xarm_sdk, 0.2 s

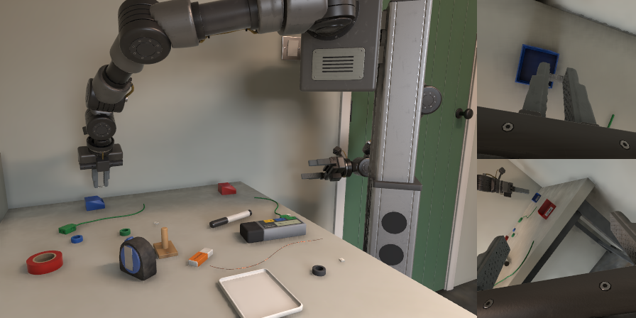R 137 -206 53, 93 37 -4, 27 -75 -60, 110. L 696 223 76, 33 -32 -88, -69 -72 0, 16. Base. Camera 27 1042 342, 28 -94 -20, -96 -29 0
right.set_servo_cartesian([137.4, -206.1, 53.0, -93.4, -53.2, -65.8])
right.set_gripper_position(850)
left.set_servo_cartesian([696.4, 223.3, 75.9, 179.9, -27.8, -43.8])
left.set_gripper_position(127)
base.move(0.0, 0.0, 0.0)

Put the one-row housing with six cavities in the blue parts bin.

right.set_servo_cartesian([137.3, -206.6, 52.8, -93.4, -53.2, -65.8])
left.set_servo_cartesian([714.5, 231.1, 58.8, 180.3, -27.9, -47.7])
left.set_gripper_position(74)
